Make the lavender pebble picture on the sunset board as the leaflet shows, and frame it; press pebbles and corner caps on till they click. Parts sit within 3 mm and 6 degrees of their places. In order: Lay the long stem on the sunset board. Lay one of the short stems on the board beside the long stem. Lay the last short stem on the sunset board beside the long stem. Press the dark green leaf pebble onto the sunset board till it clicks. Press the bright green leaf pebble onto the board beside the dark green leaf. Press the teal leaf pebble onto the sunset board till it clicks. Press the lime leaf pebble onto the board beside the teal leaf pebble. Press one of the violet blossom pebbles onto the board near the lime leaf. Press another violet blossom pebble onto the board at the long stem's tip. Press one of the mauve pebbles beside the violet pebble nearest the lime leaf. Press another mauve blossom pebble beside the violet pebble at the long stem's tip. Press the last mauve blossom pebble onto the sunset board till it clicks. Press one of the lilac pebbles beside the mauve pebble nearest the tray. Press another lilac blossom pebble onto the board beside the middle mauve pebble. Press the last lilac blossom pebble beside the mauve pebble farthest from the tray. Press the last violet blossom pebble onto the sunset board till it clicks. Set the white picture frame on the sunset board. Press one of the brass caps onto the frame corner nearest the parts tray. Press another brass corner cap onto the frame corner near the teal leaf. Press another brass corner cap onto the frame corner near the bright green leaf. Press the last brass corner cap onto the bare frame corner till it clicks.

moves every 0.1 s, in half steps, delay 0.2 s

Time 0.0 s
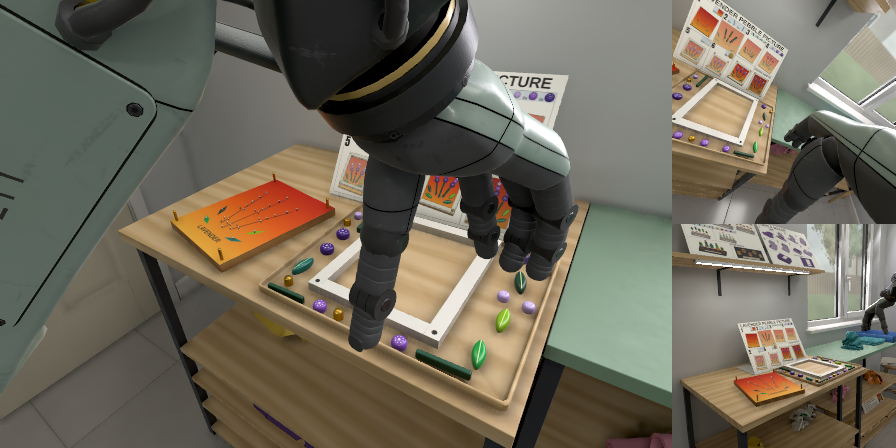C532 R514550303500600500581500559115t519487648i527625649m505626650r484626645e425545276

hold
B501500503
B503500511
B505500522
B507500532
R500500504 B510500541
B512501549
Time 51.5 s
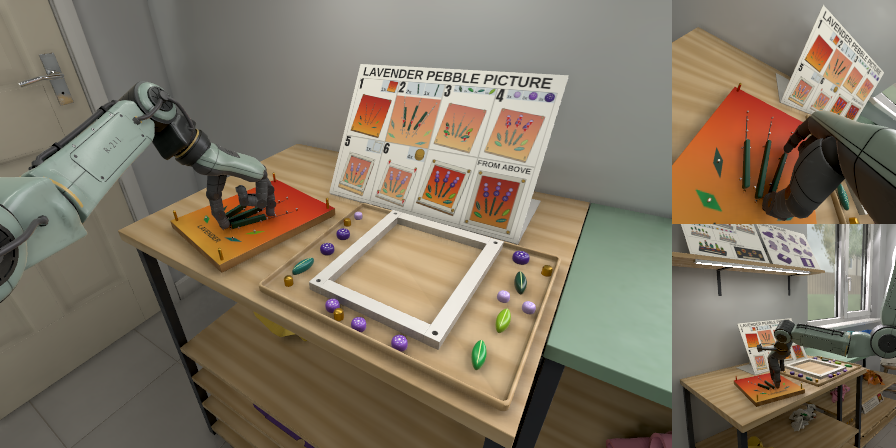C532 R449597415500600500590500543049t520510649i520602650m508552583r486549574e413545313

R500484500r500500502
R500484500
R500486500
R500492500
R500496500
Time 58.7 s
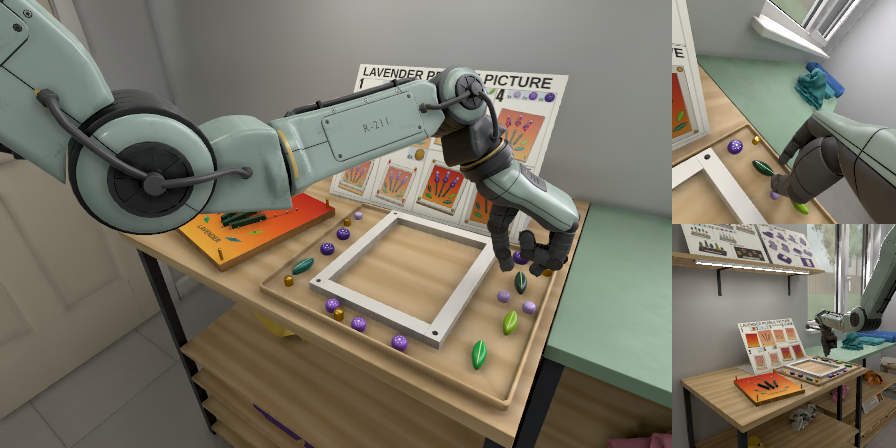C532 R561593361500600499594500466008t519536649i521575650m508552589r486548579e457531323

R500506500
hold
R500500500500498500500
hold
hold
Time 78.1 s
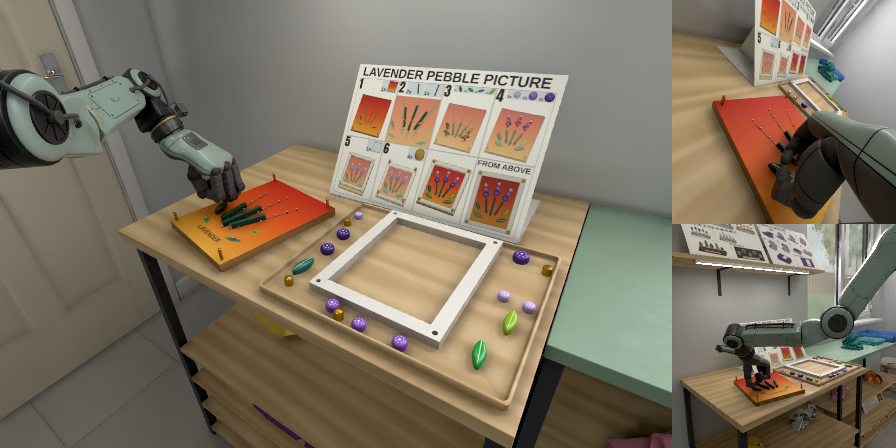C532 R432598431500600500594500466000t522543629i525564631m508552590r486549580e407529352

R497504492t500505499
R495506489498500500500t500505500
R497508494t500502499i500497498
R500512500i501497498m500500497r500500497
R500518500m500500496r500500496
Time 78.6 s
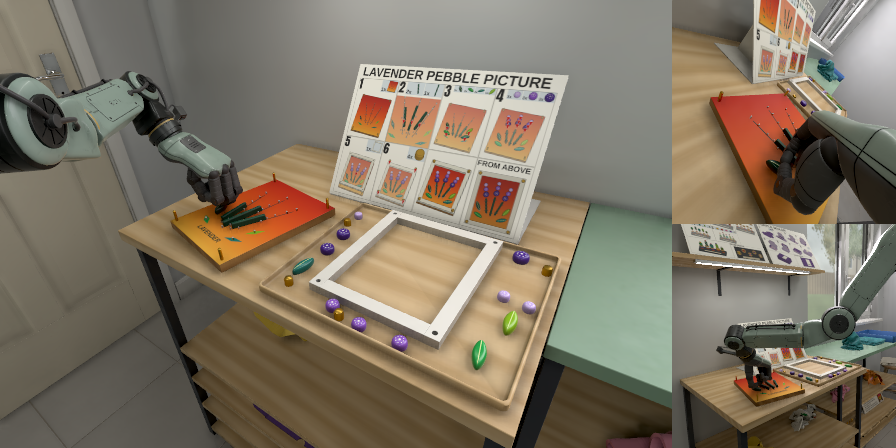C532 R431599430500600500594500466000t522548629i525563631m508552590r486549580e407530351

R498524500t501505498i501495498
R498528500500500500500t502513493i502487493m500500497r500500497
R498530502t504520489i504481489m500500496r500500497
Rt504520489i504481489m500500496r500500497
R500522500m500500496r500501497
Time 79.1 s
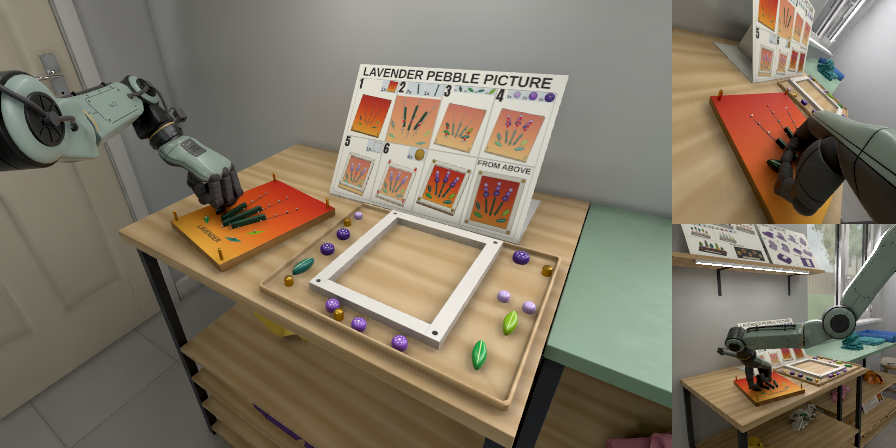C532 R431600430501600501594499466000t521548626i526561628m508552584r487549574e406529352

R500512500m500500496r500501497
R500502500m500500496r500501497
R498494500r500501497
R498490500i504482488m500501498
R500488500t504519489i503484489r500501498
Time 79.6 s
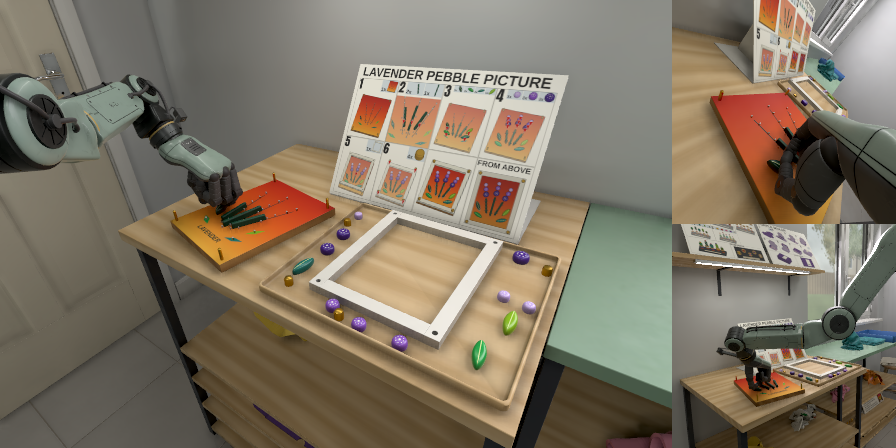C532 R431600430501600500594500466000t521548628i526560629m508552578r486550570e407530351

Rt504518489m500501499
R500496500i503485490r500501500
R500498500t504517490r500500501
R500500500m500500501
Rt504518490
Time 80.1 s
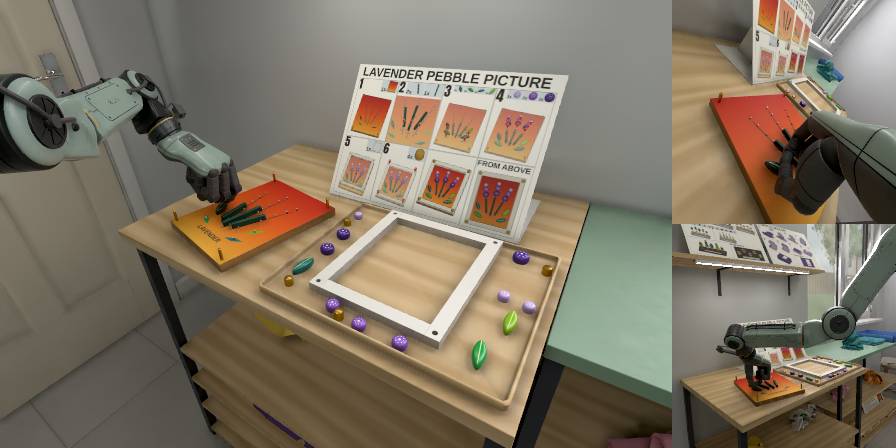C532 R431598430500600500594500466000t521548628i526560630m508554576r486552568e407530351

Rt504515491i503487491m500501499r500501498
Rt503511494i502491494m500501497r500501497
Rt502507495i502495496
Rt501503497i501498498m500501497r500501497
Rt501499499i500502500m500501497
Rt500498500i499503501m500500501r500500501
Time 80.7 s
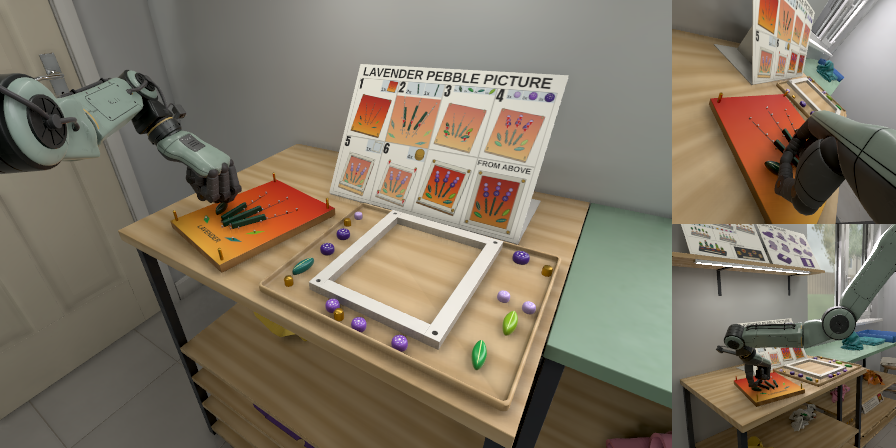C532 R431598430500600500594500466000t521548628i526561629m508555574r486552566e407530351

R500494500m500498505r500499504
R500486500m500498507r500498506
R507480495t501505498i501495498m500499506r500498505
R513478487500502502500t502508496i501492496m500500502r500499502
R525480475t502506497i501494497m500500498r500501499
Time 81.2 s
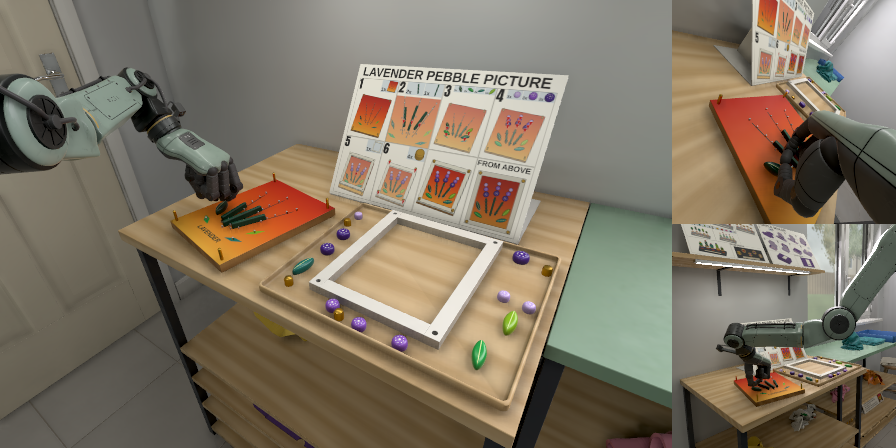C532 R431596430500600500594500466000t521546627i526564630m508553578r487551570e407530350

R538484464500502502500t500501500i499500500m500500497r500501497
R549488453502502502500t500500501r500501498
R561492442502502502500i499501500m500500502r500499501
R570494433500502502500m500500503r500499503
R574494428500504502500m500500503r500499503
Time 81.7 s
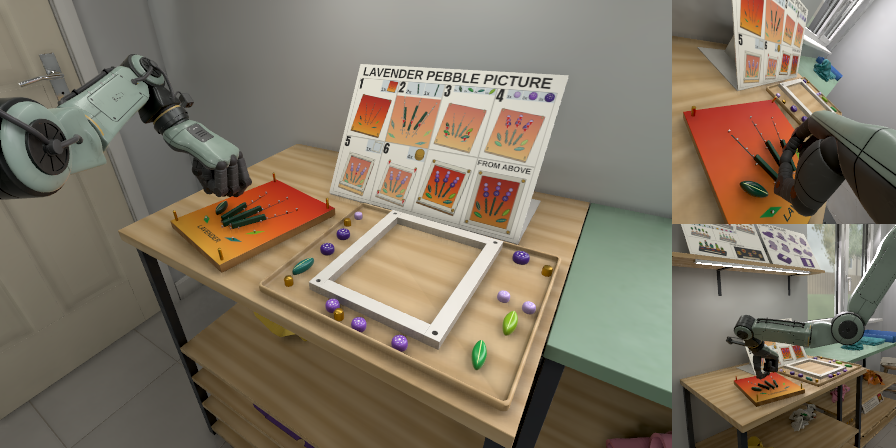C532 R441591420498600501593502464000t522547628i526563630m508553577r487551568e412537339

R577494426502504502500i500499500m500500502
R578494426502504502500t501503499i501497499
R578496426500504502500m500500499r500500499
R578496426500502502500t501501500i500499500m500500498r500501498
R577498426500502502500m500500499r500500499
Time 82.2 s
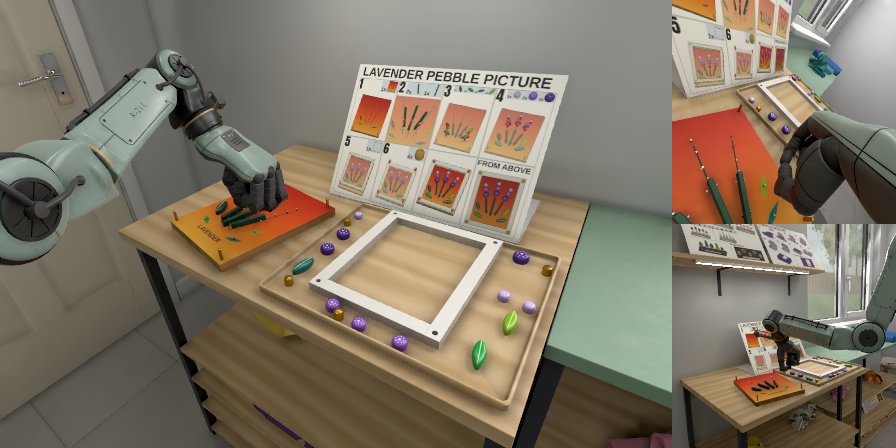C532 R462589400495600503592506461000t522548628i526563630m508553581r487550572e417543321

R577498426500504502500t500500499m500500501r500500501
R577500426500504502500i500499499m500500502r500499502
R578500426502504502500
R578502426r500500501
R578502426500504500500r500500501
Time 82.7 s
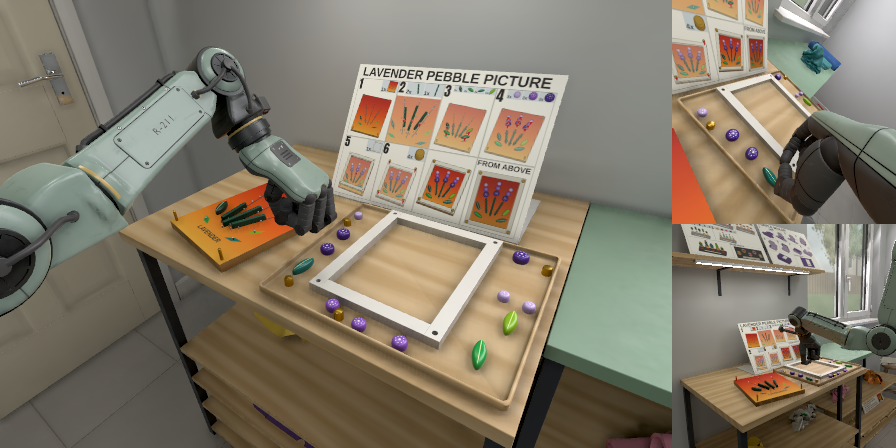C532 R484589379491599504591510459000t522547628i526563630m508553581r487550572e419545310

R577504426500504500500
R578504426500504500500i500499500m500500501
R578506426500504500500t501502500
R578506428500504498500
R578508428498504498500i500498499
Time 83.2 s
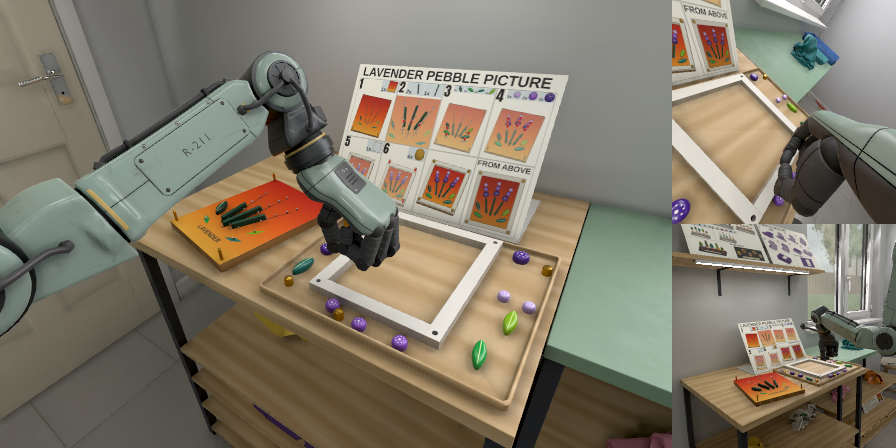C532 R505589358488599506589513456000t522547628i526563630m508553582r487550573e422545305

R578508426498504498500
R574510430
R569514435498504498500
R558520446
R545526461
